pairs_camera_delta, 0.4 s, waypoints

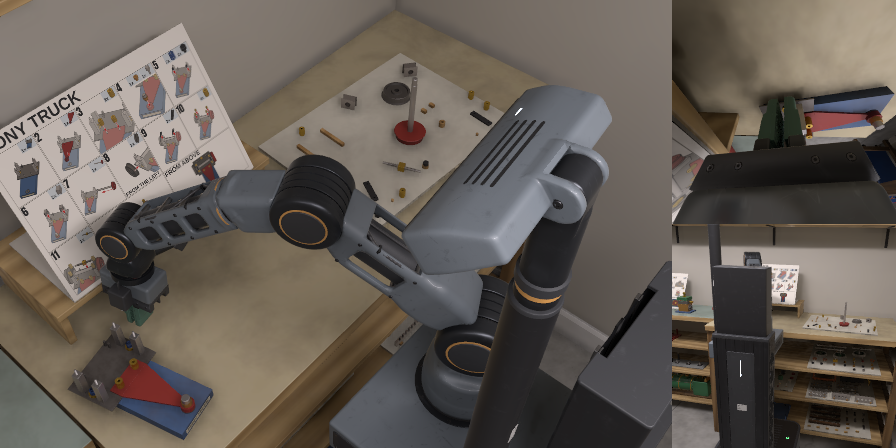R -332 149 1337, -6 73 68, 90 34 -29, 6. Base. Camera 1186, 0 -65 -76

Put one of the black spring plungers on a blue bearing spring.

position x=+102 y=-88 z=+33 rotation rx=+3.9 ry=-22.5 rz=-12.7 grip=+21
